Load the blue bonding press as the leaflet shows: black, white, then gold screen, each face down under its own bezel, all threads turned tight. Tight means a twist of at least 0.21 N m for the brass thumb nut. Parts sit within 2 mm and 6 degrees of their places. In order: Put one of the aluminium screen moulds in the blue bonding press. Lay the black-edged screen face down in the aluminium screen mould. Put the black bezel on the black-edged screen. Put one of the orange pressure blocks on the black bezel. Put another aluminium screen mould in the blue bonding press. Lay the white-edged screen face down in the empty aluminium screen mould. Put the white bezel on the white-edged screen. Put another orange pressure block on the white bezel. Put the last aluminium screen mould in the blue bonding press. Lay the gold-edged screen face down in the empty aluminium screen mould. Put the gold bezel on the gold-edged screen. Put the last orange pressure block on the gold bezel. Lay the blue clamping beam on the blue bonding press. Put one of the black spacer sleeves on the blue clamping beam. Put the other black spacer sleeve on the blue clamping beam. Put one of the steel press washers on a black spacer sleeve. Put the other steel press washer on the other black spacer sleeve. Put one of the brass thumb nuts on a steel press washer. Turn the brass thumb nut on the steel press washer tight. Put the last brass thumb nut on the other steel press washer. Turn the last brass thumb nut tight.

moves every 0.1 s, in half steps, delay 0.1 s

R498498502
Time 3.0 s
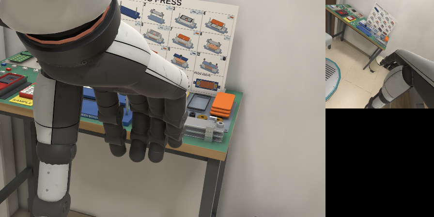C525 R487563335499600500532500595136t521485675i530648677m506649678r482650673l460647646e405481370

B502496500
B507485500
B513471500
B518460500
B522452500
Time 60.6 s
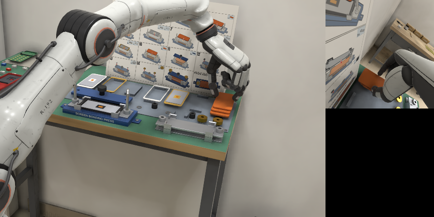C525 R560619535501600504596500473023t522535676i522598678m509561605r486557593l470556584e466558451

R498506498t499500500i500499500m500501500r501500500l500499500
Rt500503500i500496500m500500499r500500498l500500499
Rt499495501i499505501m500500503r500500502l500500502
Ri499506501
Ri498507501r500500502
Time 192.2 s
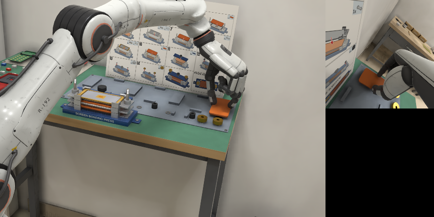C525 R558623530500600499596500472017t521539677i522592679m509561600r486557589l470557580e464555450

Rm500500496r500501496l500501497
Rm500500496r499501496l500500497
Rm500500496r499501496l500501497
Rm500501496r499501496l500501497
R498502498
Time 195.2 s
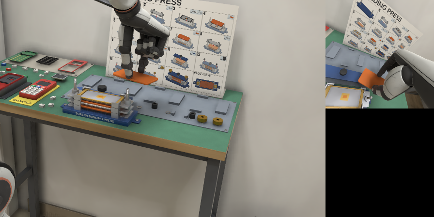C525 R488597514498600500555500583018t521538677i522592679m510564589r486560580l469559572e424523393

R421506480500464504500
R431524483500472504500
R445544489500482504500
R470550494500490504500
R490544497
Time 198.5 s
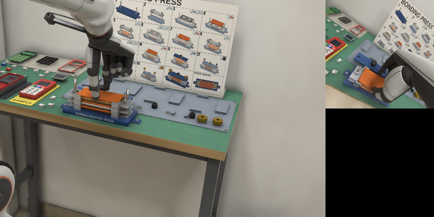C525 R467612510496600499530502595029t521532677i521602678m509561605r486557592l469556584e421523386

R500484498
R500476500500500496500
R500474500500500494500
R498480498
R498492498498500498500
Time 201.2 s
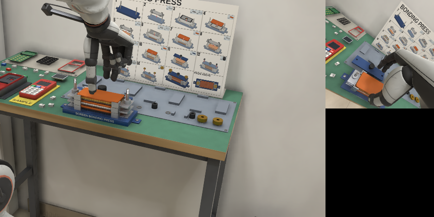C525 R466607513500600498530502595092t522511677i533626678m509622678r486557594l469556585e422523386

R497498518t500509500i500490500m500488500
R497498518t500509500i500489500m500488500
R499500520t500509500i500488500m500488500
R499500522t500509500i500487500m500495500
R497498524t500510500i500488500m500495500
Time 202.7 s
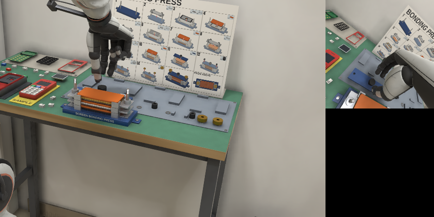C525 R465608532500600498528501596039t522536677i533596678m509597678r486557594l470556585e428524402

R498510504
R498510502
R500510500
R502508500
R502504498
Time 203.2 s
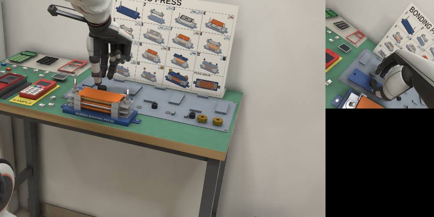C525 R464611533500600499528501596039t522536677i533596678m509597678r486557594l470556585e428524404

hold
R500498498
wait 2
R500512498
R500526498
R500532498
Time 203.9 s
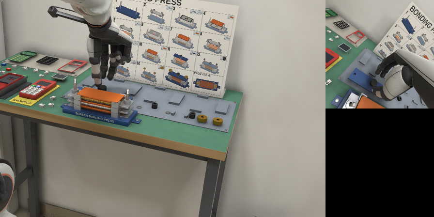C525 R464613533500600499528501596039t522536677i533596678m509597678r486557594l470556585e428524405

R500528498
R500518498
R500510498
hold
hold
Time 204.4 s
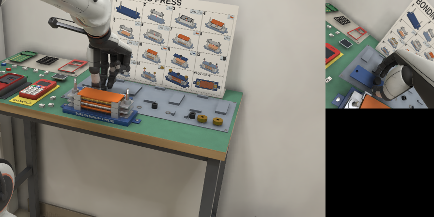C525 R464620533500600499528501596039t522536677i533596678m509597678r486557594l470556585e429524406

hold
Rt500507499i500496500m500495500
hold
Ri500496500m500495500
Rt500504500i500496500m500495500
Rt500498500i500496500m500495500
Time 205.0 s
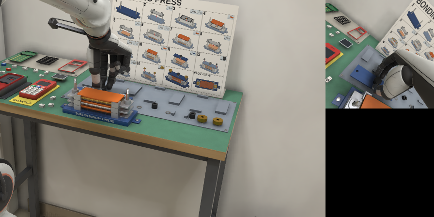C525 R464620533500600499528501596029t522542676i533592678m509592678r486557594l470556585e429524406

Ri500496500m500495500
Ri500496500m500495500
Ri500496500m500495500
Ri500496500m500500499
Ri500496500m500501500
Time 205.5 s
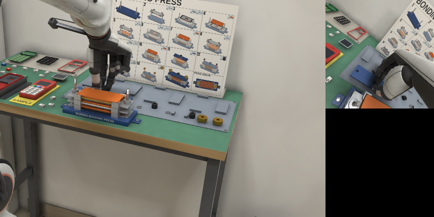C525 R464620533500600499528501596024t521540676i533586678m509584678r486557594l470556585e429524406

Ri500495500m500502500
Rt500505499i500499499m500498499
Rt501512498i499496498m500494498r500500496l500500497
Rt501513497i499496498l501500496
R500492500t501512497i499494498m499495498r500500496
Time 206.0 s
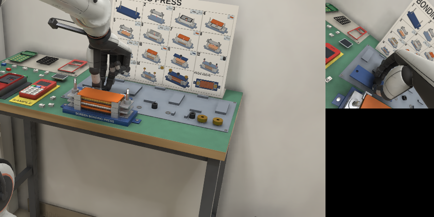C525 R464620533500600499528501596020t521542676i534583678m509584677r486557593l470556584e429524406

R500480500t501514496i499493497m499494497r500500496l501501496
R500464498t501517496i498491497m499492497r500500496
R502446494t502519495i498490497m500491496r500501496l500501497
R501428488t502521494i498489497m500490496r500501496l500501497
R503414478t502524492i498488495m500489494r500501496l500501497
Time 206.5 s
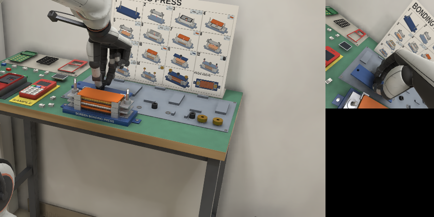C525 R464615533500600499528501596018t522544676i534583677m508583677r486557587l470557578e428524404

R504414460r499501496l500501497
R507422436t502526492i497486496m499487495r499501497l500501497
R508442419i497486496r499502498
R508468417
R507496432r500502499l500501499
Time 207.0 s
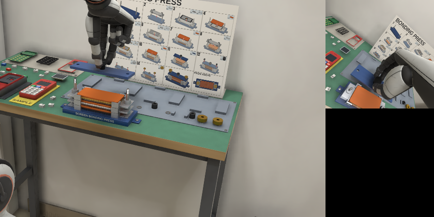C525 R466593520501600500528500596017t522544676i534582678m509583677r486559581l469559573e423523390

R506520456
R503526478
R502516492
hold
R500500498
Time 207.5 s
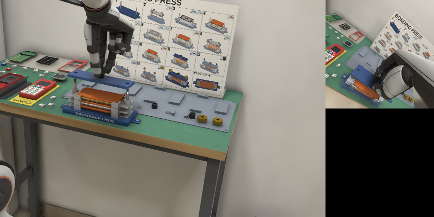C525 R466596510500600499528500596017t522544676i534582678m508582678r486560580l469560572e420524382

hold
hold
hold
R502500500500496502500
R502502500502492502500
R502504500502490502500
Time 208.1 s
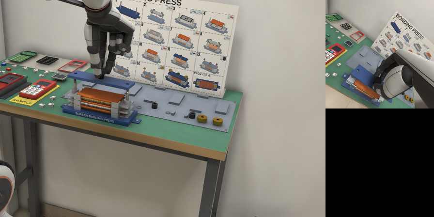C525 R466596510500600499527501596017t522544676i534582678m508582678r486560580l469560572e420524383

R502504498502492504500
hold
R500498498500498500500
hold
R500498500
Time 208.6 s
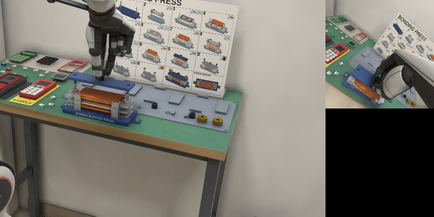C525 R467597510498600500521500598017t522544676i534582678m508582678r486560580l469560572e420524383

R502498500502500502500t501526492m500487494r500501499
hold
hold
R500500498
R500502498
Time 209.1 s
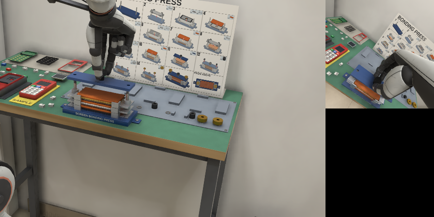C525 R467598510498600501521500598017t522544676i534582678m509582678r486561579l469560572e420524383

R500504500
R500504500
R500506500
R500506498
hold
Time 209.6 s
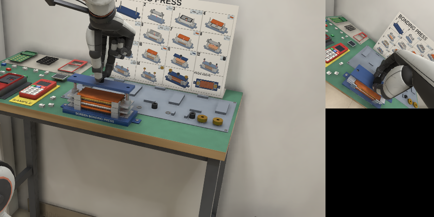C525 R467599510498600501521500598017t522544676i534582678m509582678r486561579l469560572e420524384

hold
hold
R500504498
R500508498500502500500
R500510498
R500506500
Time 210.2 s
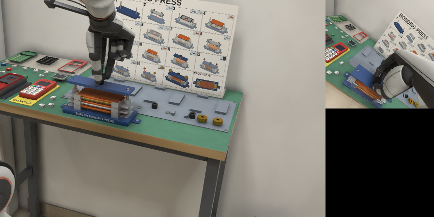C525 R467601510497600501521500598017t522544676i534582678m509582678r486561579l469560572e420524384

R500506500
R500504498
R502502498
hold
hold
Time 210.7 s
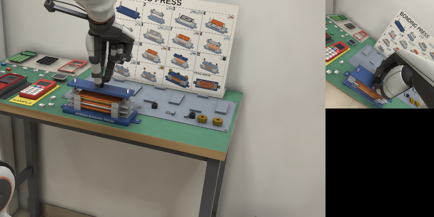C525 R467603510498600501522500598017t522544676i534582678m509582678r486561579l469560572e420524384

Rm499486493
R500498500
R500504500
R500508498
R500512498
R500512500
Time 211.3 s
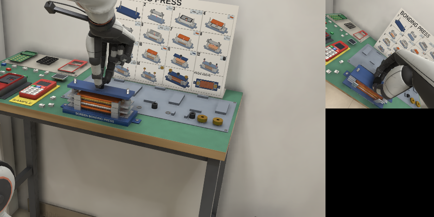C525 R467604510498600501522500598017t522544676i534582678m509582677r486561579l469560572e420524384

R500510500500502498500
R500506500
R500502498
hold
hold
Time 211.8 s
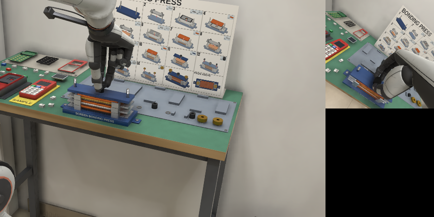C525 R467607510499600501523500597017t522544676i534582678m509582677r486561579l469560572e420524384

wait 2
R500500500t500513497i499494498m499493497
Rt500499500i500499500m500499500
Ri500501500m500501500
Rt500499500i500502500m500502500
Rt500499500i500503500m500503500
Rt500498500i500503500m500503500
R500500498t500492500i500511500m500511500r500498505l501497503
Rt500494500l500498504
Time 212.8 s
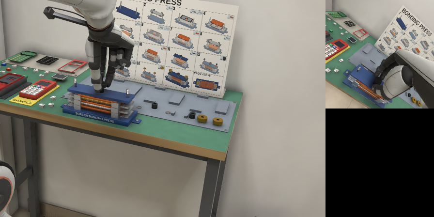C525 R467607510499600501523500597023t521541677i534585678m509585678r486561579l469560572e420524384

Rt500498500m500507500r500497509l501497508
Rt500503500l500499505
R500492500r500500505
R500480500r500500503l500500502
R510466501500504500500r500500503l501500502
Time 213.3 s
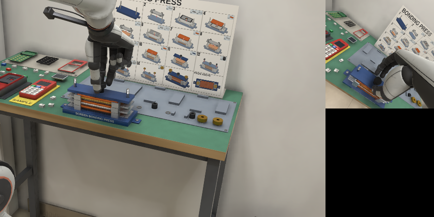C525 R467607510499600501523500597037t521537677i534595678m509595678r486558589l469556580e420524384

R524460509500514500500r500500503l501500502
R539468514500524500500r500499502l501500502
R553482521500530500500
R559494523500534500500l500499502
R561502525498536498500
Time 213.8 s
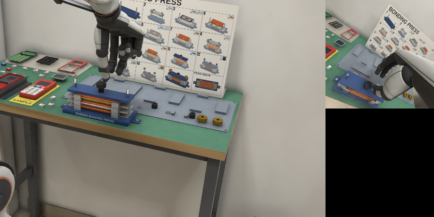C525 R474599513498600501538500593036t521538677i534595678m509595678r486557593l470556583e422523387

R561506525498536498500
R561510523500536496500
R561514523500536496500
R557518523500536496500
R555526521500536496500
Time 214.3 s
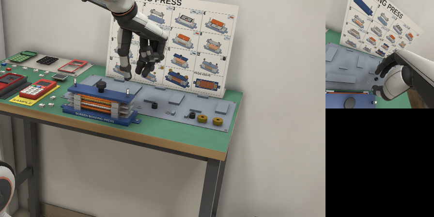C525 R491601519498600500566501575036t521538677i534595678m509596678r486557593l469555584e427523399

R551534519500534496500
R545544518500534498500
R535552514500536498500
R522556509498530496500
R512554505498520496500
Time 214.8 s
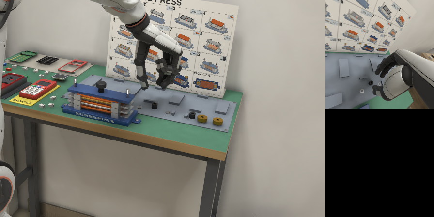C525 R504611524499600500587501549036t521538677i534595678m509596678r486557593l469555585e434525412

R504542502500510498500
R500522500
R500506498
R500500496500500498500
hold
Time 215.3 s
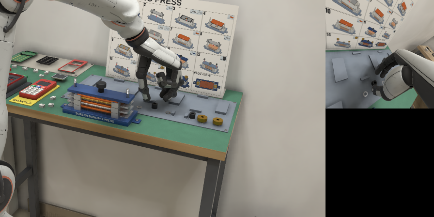C525 R506620525500600499592500540036t521538677i534595678m509596678r486557593l469555585e436527417

hold
hold
R498508500t500504500i500496500m500495500
R498518500498500502500t500508498i499496499m500497499r500501499l501500499
R498522498t500503500i499498500m500499500r500501500l501500500
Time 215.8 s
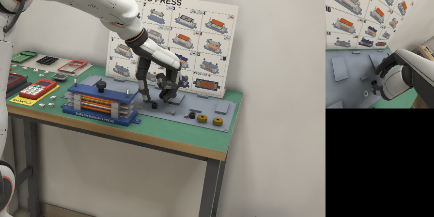C525 R506622525500600499592500540032t522540677i534593678m509593678r486557593l469555584e435527417

R500518498t500503499i499498499m500499499
R500512498t501509498i500494499m500495499r499500497l500501498
R500506500t500501500i501500500m500500501r499500500l500500501
R500502498t500505499i500498500m500498500r500500498l500500499
R500500498t499494502i500503501m500501501r500500502l500499501
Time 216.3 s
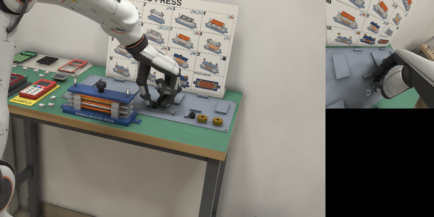C525 R505626525500600498592501540019t522548675i533588677m509590677r486557592l470556583e436527419

hold
hold
Rt500502500i500498500m500498500
Rt500506500i500495500m500495500
hold
Rt500505500i500495500m500495500
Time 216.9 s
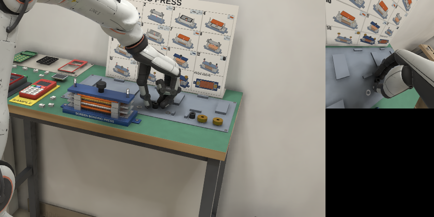C525 R505626525500600498592501540019t521547677i534587678m509587678r486557593l469555584e436527419

Rt500505500i500495500m500495500
Rt500505500i500495500m500495500
Rt500505500i500495500m500495500
Rt500500499i500494500m500500499
Rt500505498i500498499m500498499
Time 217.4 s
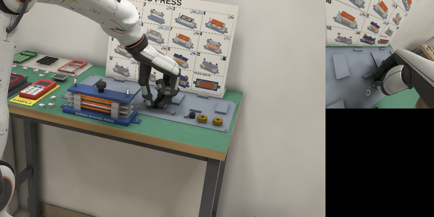C525 R505626525500600498592501540009t521551678i534581679m509582679r486557593l469555584e436527419

Rt500509497i499498498m500497498r500500497l501501498
R500498498t501511497m499496498r500500496l501501496
R500488498t501508498m499496499r500500496l502501496
R500474498i499497499r500500496l501501496
R496458498500498500500i499496499r500500496l501501497
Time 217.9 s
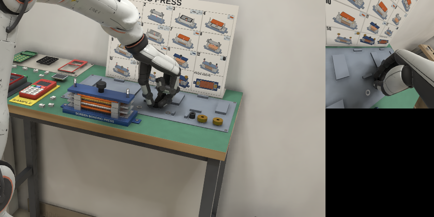C525 R505624525500600498592501540007t522553676i534581678m508582678r486557589l470556580e436527418

R490444497500494500500t500507498m500496498r500501496l500501497
R478430493500490500500r500501496l500501497
R463422490500488500500r500501496l500501497
R441428487500486502500t499508498r500501496l500501497
R423438484500484502500t499509497i499495498m500496498l500501497
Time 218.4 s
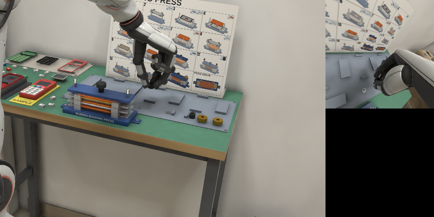C525 R499607524500600499588500547007t522553676i533581678m508581678r486558583l469558575e433525412

R409452481500484502500r499502498
R401464479500484502500t500509497m500495498r499502498
R397480479500484502500
R397488479498484502500
R399494479498486502500
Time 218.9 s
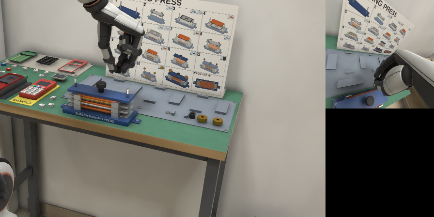C525 R474597520501600500580500560007t521553676i533581678m509581678r486560580l469559572e426523397

R401498481498486502500
R411504482498486504500
R423508484498488504500
R447518489
R468526494500498504500
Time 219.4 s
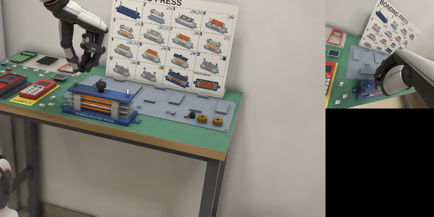C525 R450598515501600499573500568007t521553676i533581678m509581678r486560580l469559572e424523386

R486522497
R496508498500498502500
hold
hold
R498502498498500498500
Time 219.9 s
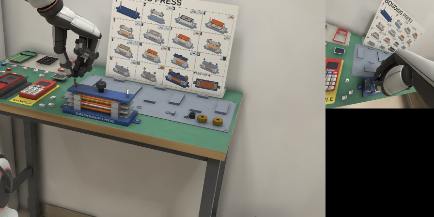C525 R447601515500600499572501569007t521553676i533581678m509581678r486560580l469559572e425523386

R498502498498500496500
R498504498500500496500
R500504498
R500504498
R502504498
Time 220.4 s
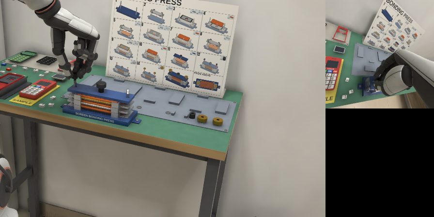C525 R446602515502600498572500569007t521553676i533581678m509581678r486560580l469559572e425523386

R502508498
R502508500
hold
R500500498
hold
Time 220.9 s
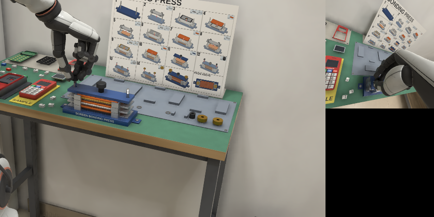C525 R447604515502600498572500569007t521553676i533581678m509581678r486560580l469559572e425523386

hold
R502506500
R500512500
R500518498
R500518498
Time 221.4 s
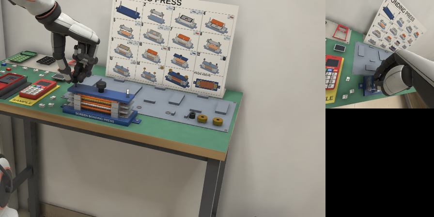C525 R446605515502600498572500569007t521553676i533581678m509581678r486560580l469559572e425523387

R500516498
R500512500
R500506500t499509498r500501499
hold
hold
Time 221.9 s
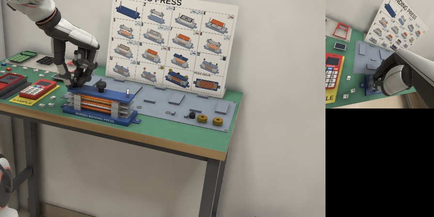C525 R446609515502600498572500569007t521553677i533581677m509581678r486561580l469559572e425523387

Rt500504499i500498500m500497499
Rt500500499i500499500m500499500r500499500
Rt500499500i500501500m500501500
Rt500498500i500502500m500502500
Rt500498500i500503500m500503500
Rt500497500i500503500m500503500
